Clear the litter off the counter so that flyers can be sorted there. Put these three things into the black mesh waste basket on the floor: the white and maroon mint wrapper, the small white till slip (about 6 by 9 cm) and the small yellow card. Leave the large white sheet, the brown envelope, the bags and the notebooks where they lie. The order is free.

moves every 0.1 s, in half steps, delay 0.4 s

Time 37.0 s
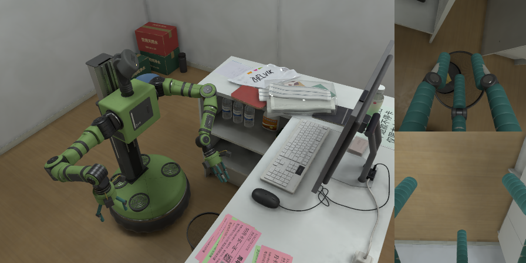C541 R391767442500600500600500497102e334734476 L516806514545571446502439421030e502736607

L557382590498476498500e494438586
L556384592496476497500e490442588
L556386594496474497500
L555388598496474497500
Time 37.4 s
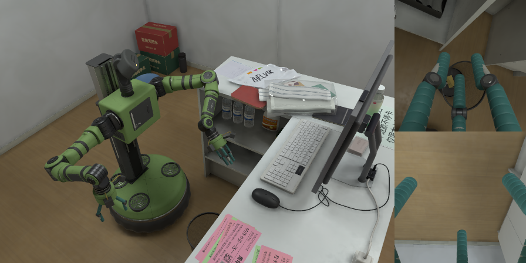C541 R391767442500600500600500497102e334734476 L525787527552570450509438422030e503724621

L555390600496472497500
L555392600496472497500
L554394602497470495500
L554396604495470495500e473476570
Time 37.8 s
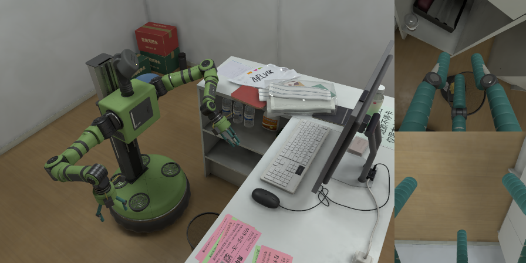C541 R391767442500600500600500497102e334734476 L533769542559568457518436425030e502716635

L556398606495470495500
L555400608492470497500
L557404608492468497500
L559406611492466497500
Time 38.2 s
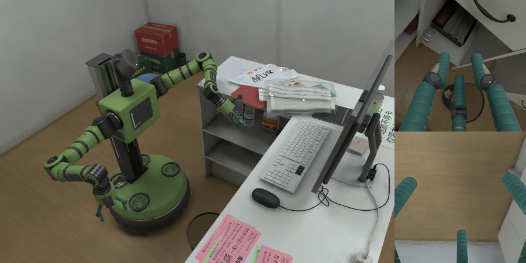C541 R391767442500600500600500497102e334734476 L542752558567566465528434430030e498712648

L561408611493466495500
L562410613491464494500
L566416616489464494500e482496533
L570420617487462494500e483494527
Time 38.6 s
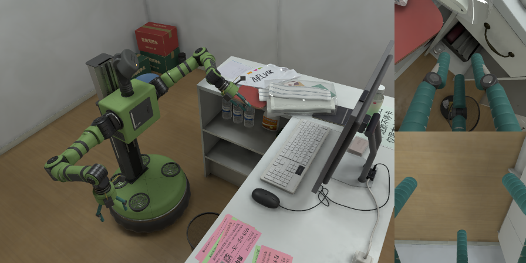C541 R391767442500600500600500497102e334734476 L551736575573563474538431439030e494711658

L576428618485462493500e486494522
L580434615483460493500
L591448614481458490500
L599464612477458490500
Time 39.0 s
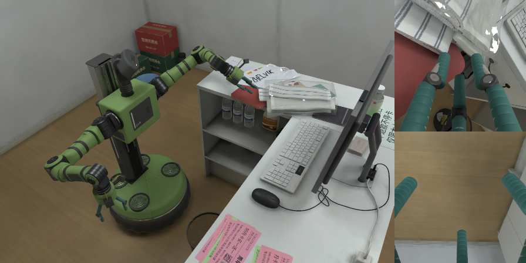C541 R391767442500600500600500497102e334734476 L561722593579560485547426451030e491710663

L609490604476458487500
L617518591472460487500
L621548573472466487500e520520479
L618572554474470487500
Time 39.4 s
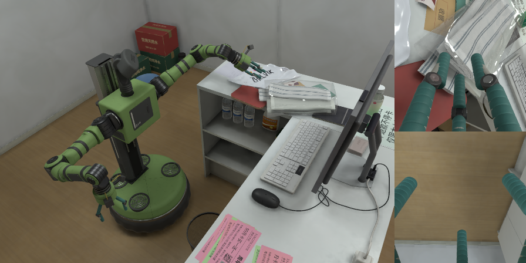C541 R391767442500600500600500497102e334734476 L575713611583556497552420470030e490710665

L609588537478478488500
L595592524483484491500
L577582512487490492500
L558566507491494494500
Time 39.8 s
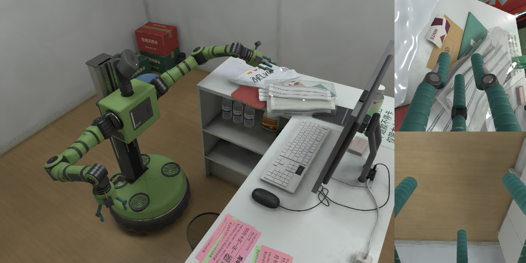C541 R391767442500600500600500497102e334734476 L593718625586551506551414493030e493713662

L535542500
hold
hold
hold
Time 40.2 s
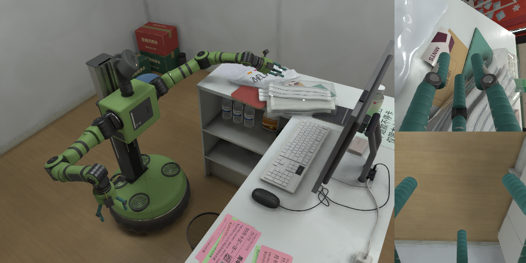C541 R391767442500600500600500497102e334734476 L607731628587548510547412504030e497718657

hold
L520524500
L536544503500502500500
L536560501
L524562500
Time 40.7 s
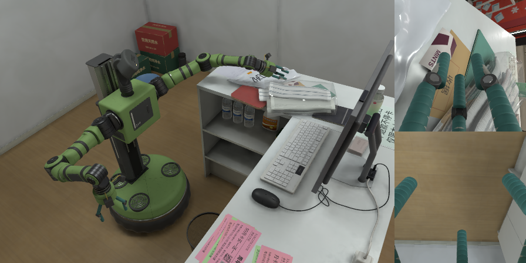C541 R391767442500600500600500497102e334734476 L609734628588547509547412505030e498719655

L508550499
L500536500
L500522500
L500512500500500500494
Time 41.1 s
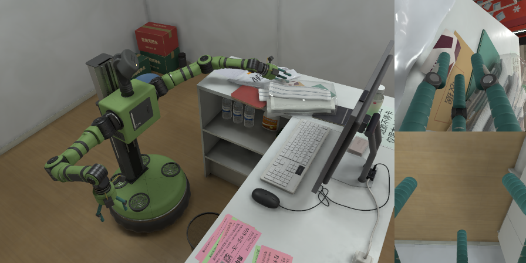C541 R391767442500600500600500497102e334734476 L614741628588547508547412505030e500722652

hold
L500512502502500502489
L500510502
L500510502
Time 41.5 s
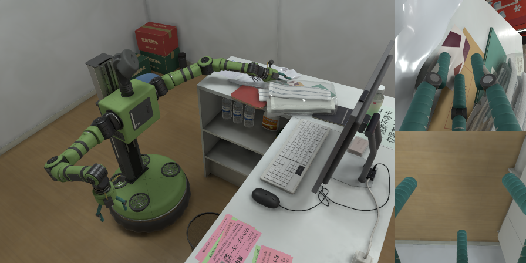C541 R391767442501600500600499497102e334734476 L614745628588546508546411505029e500724653

hold
L500510502500500502495
hold
hold
hold
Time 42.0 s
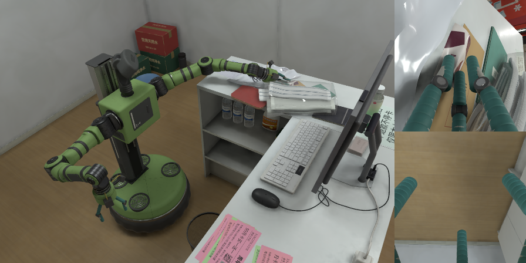C541 R391767442500600500600500497102e334734476 L614745628588546508546411504018e500724653

L500508502502500502487
hold
hold
hold
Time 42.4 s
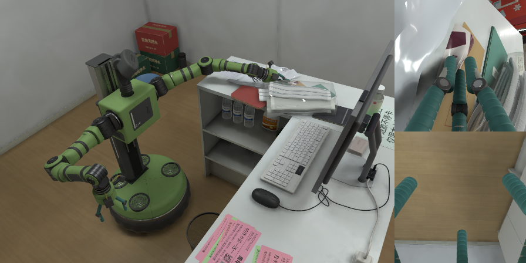C541 R391767442500600500600500497102e334734476 L614746628588546508546411505013e500724653

L498498502
L496486501
L490468500e493478505
L484448499
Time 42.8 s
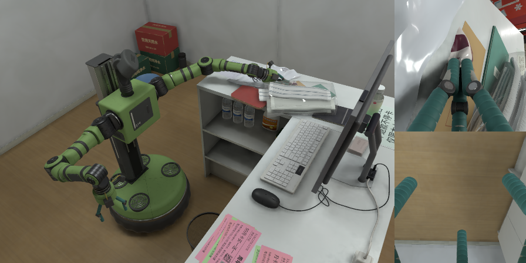C541 R391767442500600500600500497102e334734476 L613746628588547508546412504004e500725653

L472432497
L458422494
L454426496
L456436496
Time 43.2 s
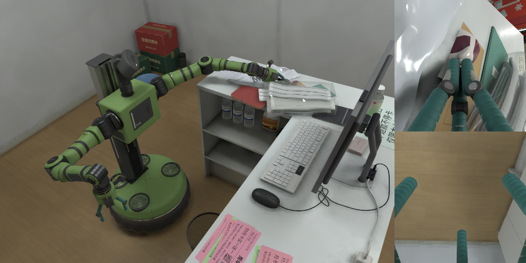C541 R391767442500600500600500497102e334734476 L612743628588547508547412504004e499722654

L468454498
hold
hold
hold
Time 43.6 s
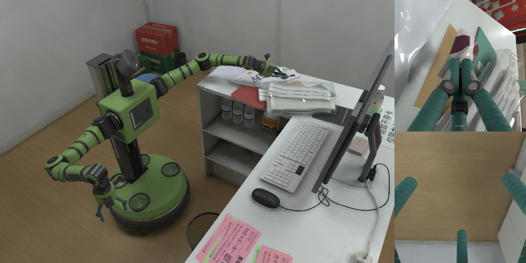C541 R391767442500600500600500497102e334734476 L606731627588547508547412504004e497718658

hold
L482478501
L463456503500500498500
L435426500502502498500
L414412494502502498500
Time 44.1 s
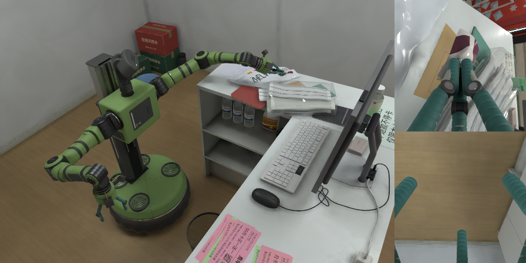C541 R391767442500600500600500497102e334734476 L604728627588547508547412504004e496717659

L396412479504506499500
L385424462504508499500e473480534
L382446444504510499500e477482526
L382468425504512501500e483482515
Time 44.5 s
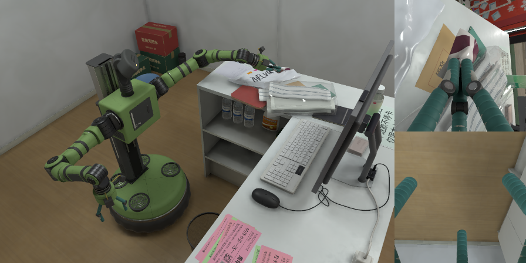C541 R391767442500600500600500497102e334734476 L596719627588546508546411503004e493716664

L389496410504514501500e491486502
L395516399506516503500e497486493
L402536392506518503500e505488483
L409548388504518503500e508486477
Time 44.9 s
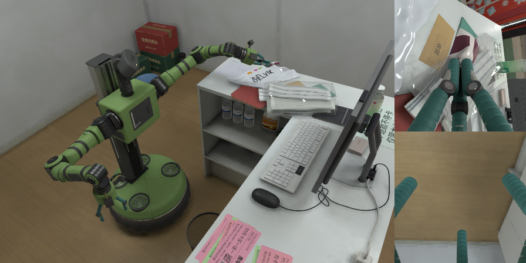C541 R391767442500600500600500497102e334734476 L578709620589545504545411499004e489713669

L417560387504518503500e512486470
L423568386504518503500e515486462
L429576387504520503500e518488457
L433580390504520503500e520488449
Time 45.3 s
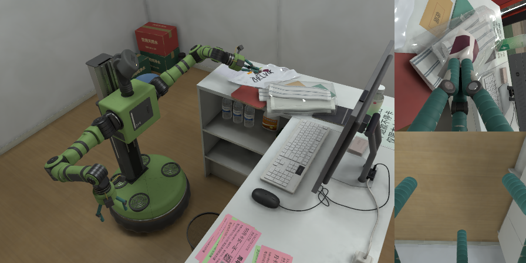C541 R391767442500600500600500497102e334734476 L561712604589545498545411493004e489711667

L437584391503520505500
L438586393503520505500
L440590393503520505500
L442592394504520503500
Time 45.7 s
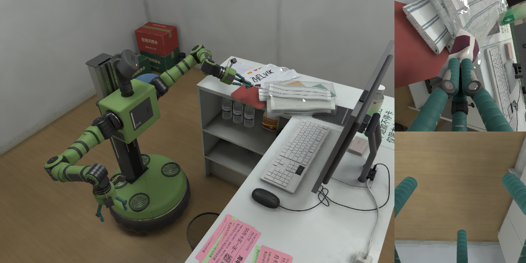C541 R391767442500600500600500497102e334734476 L550723586588546490545412486004e492709661

L444594396504520503500e524502417
L446596396506522503500e522506413
L448598399506522503500e519512410
L449602401506522501500e519522408
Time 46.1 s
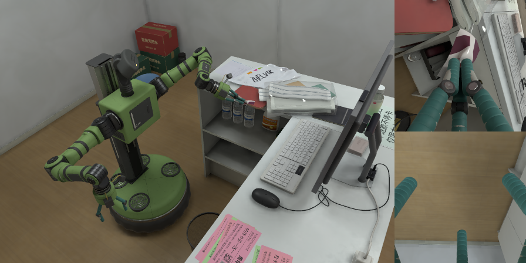C541 R391767442500600500600500497102e334734476 L540737569586548482545413480004e496709650

L449604403506522501500e517530408
L450606405506524501500e513534407
L450606407506524503500
L450608409506526503500
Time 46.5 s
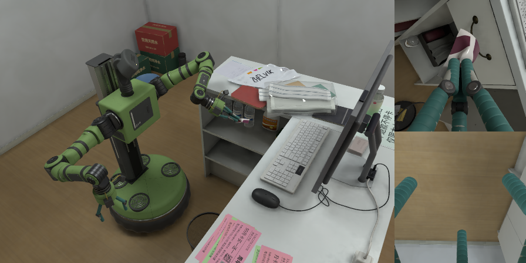C541 R391767442500600500600500497102e334734476 L532752553583550474543414472004e499710635

L449610411508526501500
L451614414508526501500
L451616416510528500500e493560417
L450618420510528502500e487562418
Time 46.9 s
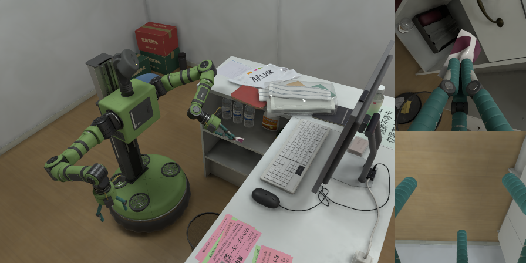C541 R391767442500600500600500497102e334734476 L524769538578552465540415464004e501716620

L451618422510530500500e482562421
L453620426510530500500
L454622430512530500500
L453626434512532500500
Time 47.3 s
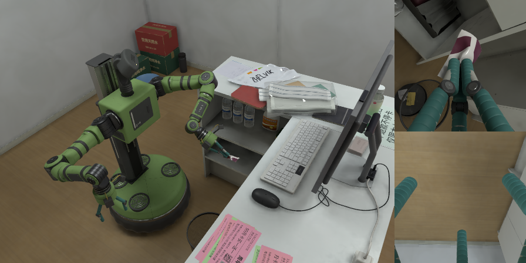C541 R391767442500600500600500497102e334734476 L516787525573554457534418455004e500726606

L453628436512532500500
L452630440513534498500
L454630443514534499500e465594459
L457632447514534499500
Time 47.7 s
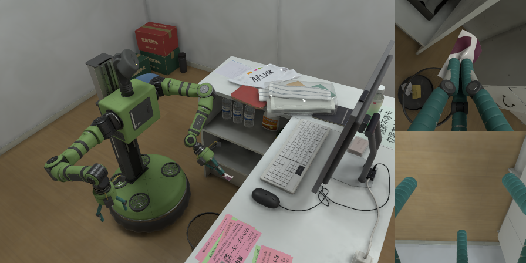C541 R391767442500600500600500497102e334734476 L509807513565557450526421445004e497737595

L458634452514534499500e456600472
L459636456514536499500e450604474
L459638460514536499500e442610483
L462638462515536497500e432608483
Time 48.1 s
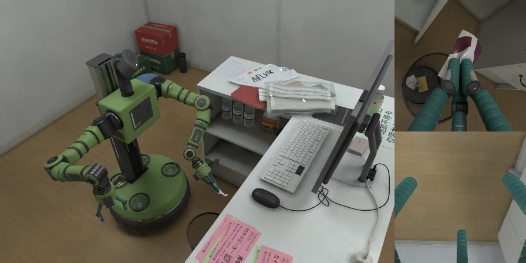C541 R391767442500600500600500497102e334734476 L501827504556561443515426435004e492751588

L465634467515532497500e419602479
L469624472513530496500e408596479
L473604479511524498500e410582483
L481578484508520499500e419566487
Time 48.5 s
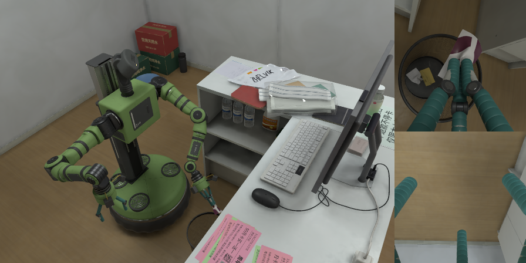C541 R391767442500600500600500497102e334734476 L495849496545565439501431428004e483768584

L491548492e445542492
L498524498e470522496
hold
hold
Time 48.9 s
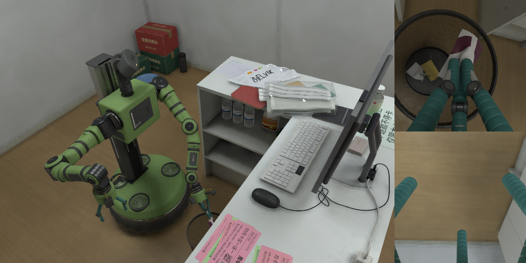C541 R391767442500600500600500497102e334734476 L490867492536569437490436424004e468782581

hold
L502500500500500500540
L502500500500500500540
L500500500500500500540
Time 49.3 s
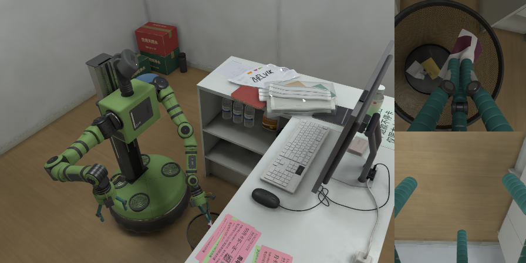C541 R391767442500600500600500497102e334734476 L489870492535569437488437424004e465785580

L500500500500500500540
L500500500500500500530
hold
L500496500
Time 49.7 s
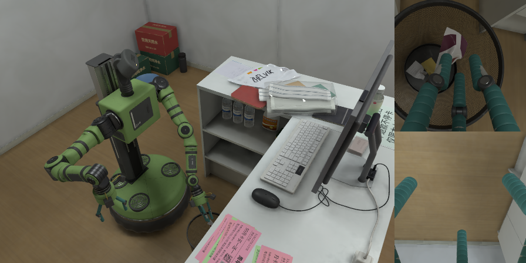C541 R391767442500600500600500497102e334734476 L490870492535569437488437424045e465785580

L500476500
L500448500
L502410500
L500386500
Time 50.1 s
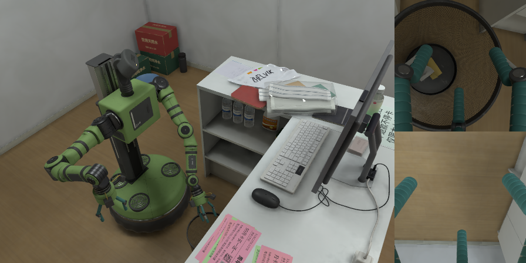C541 R391767442500600500600500497102e334734476 L489870492535569437488437424075e465785580

L500390500
L500412500
L500446500
hold
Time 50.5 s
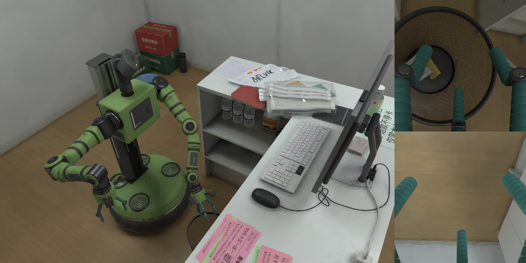C541 R391767442500600500600500497102e334734476 L490859492535569437488436424075e476777583

hold
hold
hold
hold
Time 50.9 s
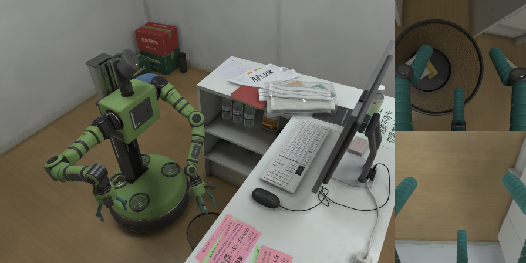C541 R391767442500600500600500497102e334734476 L489848492535569437488437424075e482769585

hold
hold
hold
hold
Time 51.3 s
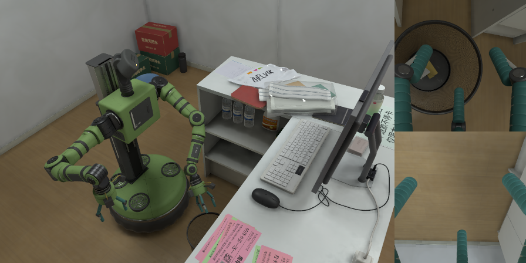C541 R391767442500600500600500497102e334734476 L489848492535569437488437424075e482769585

hold
hold
hold
hold
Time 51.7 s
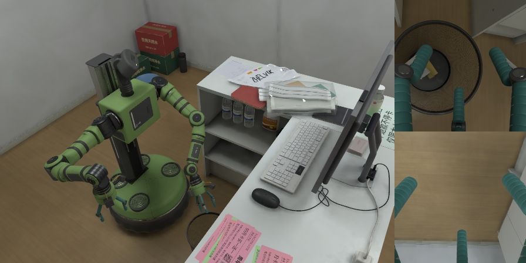C541 R391767442500600500600500497102e334734476 L490848492535569437488437424075e482769585

done
